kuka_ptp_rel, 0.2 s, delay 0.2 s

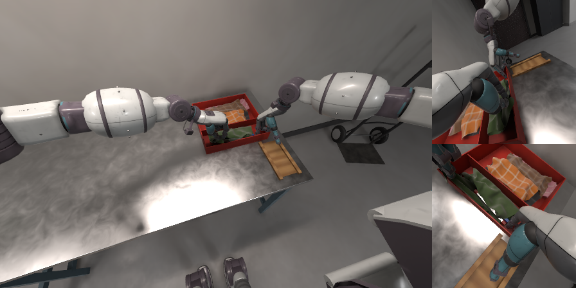R joints 85 70 -88 103 84 -65 19, 563 -382 64, -54 0 -84, 81 28 -51, 83, tips 21 -14 152, 22 126 154, 9 54 93. L joints 98 29 -104 102 95 -27 -15, 589 -151 112, -8 -21 -97, -17 96 -20, 0, tips 21 -49 152, 25 -68 154, 9 -56 79. Torso joints 512. Base. Head -14 54. Camera 164 -18 673, 56 -14 -81, -25 -97 0

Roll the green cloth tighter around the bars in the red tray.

R: PTP_REL {A1 -0.11, A2 -0.41, A3 0.12, A4 0.50, A5 -0.48, A6 -0.11, A7 1.00}
R: GRIP(85.2)
R: SET_index({index_x 0.4, index_y 0.9, index_z -0.2})
